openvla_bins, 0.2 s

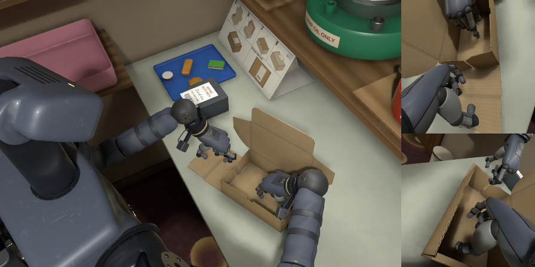R 208 202 1161, 10 62 78, -73 -49 48, 39, tips 15 10 125, 15 83 125, 6 44 68, -10 40 60, -21 40 55. L 46 85 1250, -3 61 80, -98 -17 9, 30, tips 15 -16 107, 16 -79 108, 7 -43 74, -10 -40 66, -22 -39 59. Base. Camera 1064, -10 -62 -78

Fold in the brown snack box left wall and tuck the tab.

128 128 128 128 128 128 109 128 126 128 128 130 128 128 128 128 128 129 128 128 128 127 112 119 137 127 149 139 80 128 128 128 128 128 128 128 128 128 128 128 128 128 128 128 128 128 128
